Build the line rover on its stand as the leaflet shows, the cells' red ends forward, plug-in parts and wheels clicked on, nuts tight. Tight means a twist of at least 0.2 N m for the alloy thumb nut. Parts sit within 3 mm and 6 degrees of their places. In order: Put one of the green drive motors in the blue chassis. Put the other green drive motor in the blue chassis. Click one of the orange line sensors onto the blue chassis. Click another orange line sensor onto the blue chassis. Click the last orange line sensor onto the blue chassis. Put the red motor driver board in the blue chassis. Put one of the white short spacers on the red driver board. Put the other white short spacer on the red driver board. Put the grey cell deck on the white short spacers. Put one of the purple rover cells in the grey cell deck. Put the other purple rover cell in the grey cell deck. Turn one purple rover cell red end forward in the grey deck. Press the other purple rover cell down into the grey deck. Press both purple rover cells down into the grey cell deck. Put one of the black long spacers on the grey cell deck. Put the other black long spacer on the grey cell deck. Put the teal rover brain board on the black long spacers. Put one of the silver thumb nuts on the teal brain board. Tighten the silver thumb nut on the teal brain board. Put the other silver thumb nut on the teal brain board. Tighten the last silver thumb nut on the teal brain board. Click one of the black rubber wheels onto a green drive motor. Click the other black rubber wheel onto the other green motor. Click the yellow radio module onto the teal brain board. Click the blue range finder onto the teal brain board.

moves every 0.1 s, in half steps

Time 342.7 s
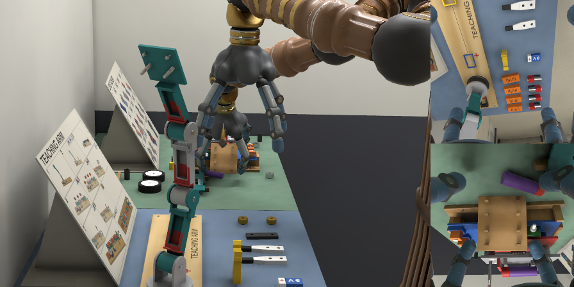C516 R513650752502590544433469567124t500429679i572500679m500572679r428500679e571550644 L518593603500600500580500560196t500610679i610500679m500390679r390500679e576537519

Rt500511500i489500500m500488500r512500500
Rt500501499i497500499m500495499r503500499
Rt500501499i495500499m499493499r506501499
Rt500503499i493500499m498489498r510502498
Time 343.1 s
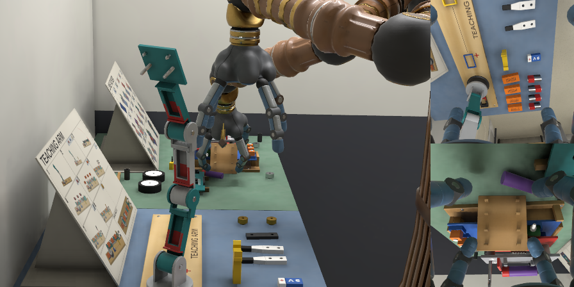C516 R513650752502590544433469567110t500437678i562500678m502566679r434498679e571550644 L518593603500600500580500560196t500610679i610500679m500390679r390500679e576537519

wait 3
R502502502m497492499
hold
Ri501500500m497493500r507503500
Rt500499500r506503500
hold
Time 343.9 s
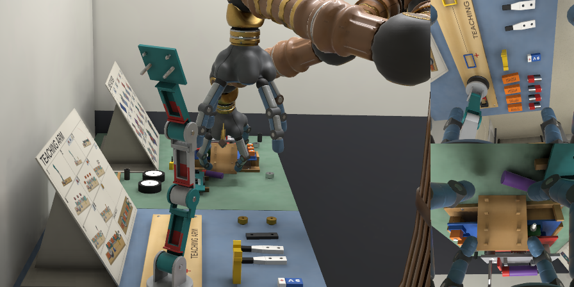C516 R513650752502590544433469567105t500440678i557500678m503565679r436497678e572550644 L518593603500600500580500560196t500610679i610500679m500390679r390500679e576537519

R502500502i501500500m497493499
R502492498i500500499m497492499r507503499
R500484492t500501500i499500500r508503499
R502478487m497492499e507482494
